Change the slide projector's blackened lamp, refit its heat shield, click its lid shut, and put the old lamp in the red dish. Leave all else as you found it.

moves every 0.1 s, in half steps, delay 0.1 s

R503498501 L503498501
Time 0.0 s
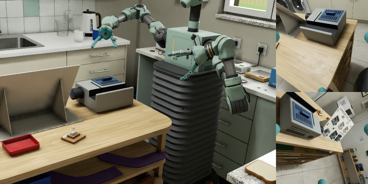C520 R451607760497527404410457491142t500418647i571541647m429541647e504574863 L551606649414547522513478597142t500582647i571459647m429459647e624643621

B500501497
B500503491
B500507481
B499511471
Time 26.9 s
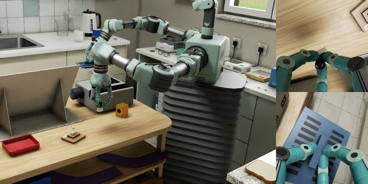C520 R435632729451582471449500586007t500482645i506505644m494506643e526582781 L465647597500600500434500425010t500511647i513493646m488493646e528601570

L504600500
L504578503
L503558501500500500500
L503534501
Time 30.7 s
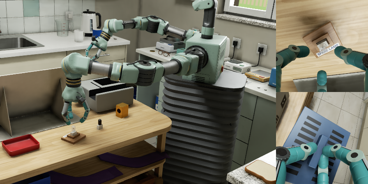C520 R435631729451582471449500586007t500482645i506505644m494506643e526582781 L441652571500600500450500414048t500532647i528484646m472483646e510601583

L504532494t500495500i496502500m503502500
L505536496t500495500i496502500m503502500
L504534500t500495500i496502500m503502500
L505530502t500495500i496502500m503502500
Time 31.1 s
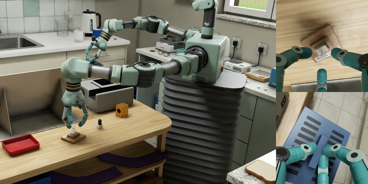C520 R435631729451582471449500586007t500482645i506505644m494506643e526582781 L441657570500600500450500414037t500525647i523487646m476486646e510602583

L504524503t500495500i496503500m503502500
L504518503t500495500i496503500m503502500
L504512503t500495500i496503500m503502500
Lt500495500i496502500m503502500
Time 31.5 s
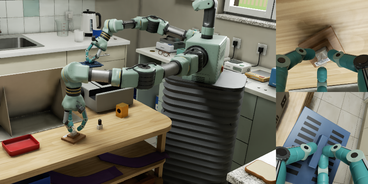C520 R435631729451582471449500586007t500482645i506505644m494506643e526582781 L441661571500600500450500414026t500518647i518490647m479488646e511604582

L504502500t500495500i496502500m503502500
Lt500495500i496502500m503502500
Lt500495500i496502500m504502500
Lt500495500i496502500
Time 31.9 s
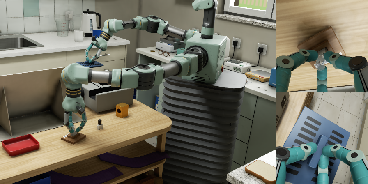C520 R435631729451582471449500586007t500482645i506505644m494506643e526582781 L441662570500600500450500414016t500512647i514492647m483490646e511605582

L504496503t500495500i495503500m504502501
Lt500498498i497502498m502501499
Lt500494496i492505495m507504496
Lt500490494i487507492m512507493
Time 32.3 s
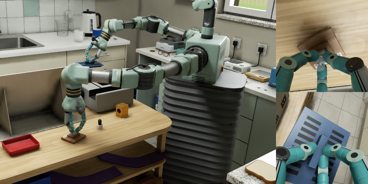C520 R435631729451582471449500586007t500482645i506505644m494506643e526582781 L441662570500600500450500414012t500510647i512493647m484491647e511605582

Lt500489495i486508492m513508493
Lt500490495m513507493
hold
hold
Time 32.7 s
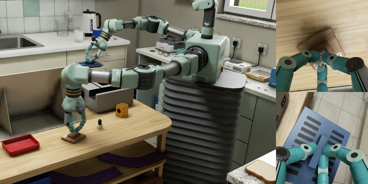C520 R435631729451582471449500586007t500482645i506505644m494506643e526582781 L441662570500600500450500414010t500509646i511494646m485492646e511605582

hold
hold
L505496502
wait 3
L504474503
Ri489475484m511477485 L504452503500502500500
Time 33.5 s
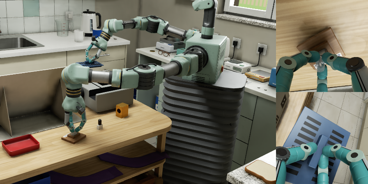C520 R435631729451582471449500586007t500482645i506505644m494506643e526582781 L441662571500600500450500414010t500509646i511494646m485492646e511605582

L508420507500504500500
L512400516500506500500
L526388536498508501500
L538386557500510500500
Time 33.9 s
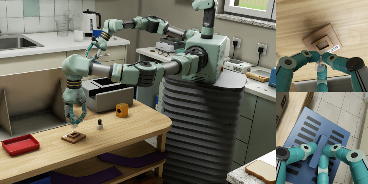C520 R435631729451582471449500586007t500482645i506505644m494506643e526582781 L441651572500600500448500415010t500509646i511494646m485492646e511601582

L554400581500510500500
L564418598500510500500
L573442611500510500500
L576460619500512500500
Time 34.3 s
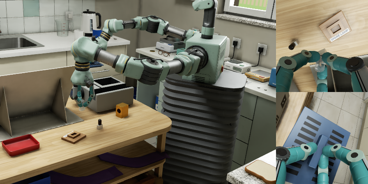C520 R435631729451582471449500586007t500482645i506505644m494506643e526582781 L449637583499600500444499417009t500509646i511494646m485492646e516597578

L579476624502512499500
L578486627501512497500
L575492630501510497500
L568494634501510497500
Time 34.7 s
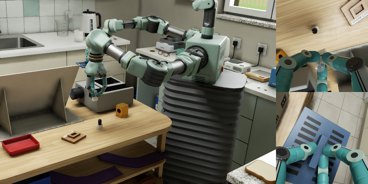C520 R435631729451582471449500586007t500482645i506505644m494506643e526582781 L460633602499600499439499421009t500509646i511494646m485492646e521598575

L561494637502510499500t500491495i486506492m514507493
L552494641502512499500
L542494644502512499500
L531494645502512499500
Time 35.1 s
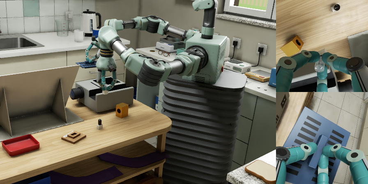C520 R435631729451582471449500586007t500482645i506505644m494506643e526582781 L469632623499600499434499425009t500508646i511493646m485492646e518598577

L523494646502510499500
L514494646502510499500
L504494649502510499500
L497494648502510499500
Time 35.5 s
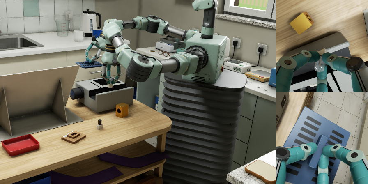C520 R435632729451582471449500586007t500482645i506505644m494506643e526582781 L472632645499600500430499428009t500508646i511493646m485492646e507597586

L491496648500512500500
L487496646500510500500
L486500642500510500500
L486504637500510500500
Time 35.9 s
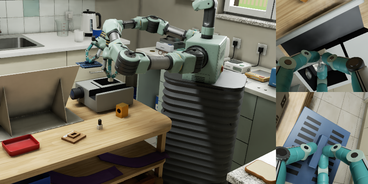C520 R435631729451582471449500586007t500482645i506505644m494506643e526582781 L470631667500600499426499433009t500508646i511493646m485492646e494596603

L486510624500510500500
L489516607501508502500
L493526579501506502500
L498530552
